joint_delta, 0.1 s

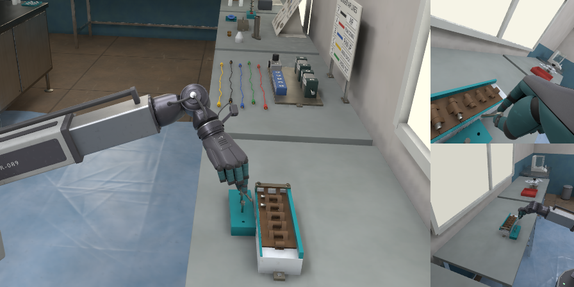R joints 53 108 174 -40 -80 71, 398 -646 1007, 9 -25 -96, -54 -82 17, 0, tips 15 41 122, 16 60 122, 7 32 71, -8 29 64, -17 31 57. Torso joints 479. Base. Camera -461 -1048 1583, 78 44 -44, 50 -86 4

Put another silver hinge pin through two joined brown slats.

R500491478494538590500t502514493i502486496m500500500r500500499l501500501 B500500500
